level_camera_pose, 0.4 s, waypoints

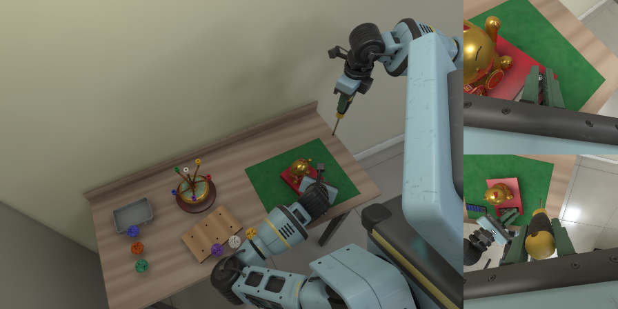R 288 683 592, 0 100 -2, 68 1 73, 33. L 247 938 470, 33 67 66, 89 2 -46, 8. Base. Camera 1769, -6 84 53, 100 7 0
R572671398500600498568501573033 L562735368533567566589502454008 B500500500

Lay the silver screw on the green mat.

R572671398500600498568501573015 L562731368533567567589502454005
